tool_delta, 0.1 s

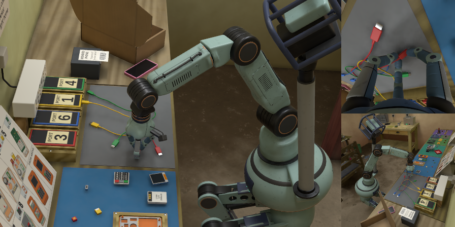R 5 1204 1372, 1 99 15, -91 7 -41, 15, tips 0 -8 146, 26 15 145, -7 5 146. Base. Camera 1227, 6 61 79, 100 -9 0

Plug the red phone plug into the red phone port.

R500500499500500500485t500505498i495497499m507495496 B500500500
